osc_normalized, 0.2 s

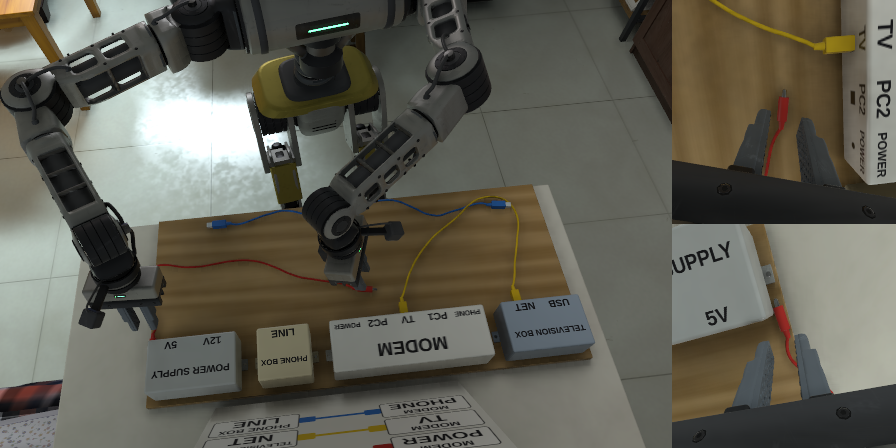R 478 -434 78, 25 -5 -97, -20 -98 0, 21. L 497 -49 77, 12 23 -97, 89 -45 0, 26. Base. Camera 862 -177 942, -48 11 -87, 26 96 -2

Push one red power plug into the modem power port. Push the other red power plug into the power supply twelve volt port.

[0.023, -0.015, -0.013, -0.004, 0.001, 0.070, 0.61, 0.000, -0.009, -0.011, 0.001, 0.002, 0.006, 0.53, 0.000, 0.000, 0.000]
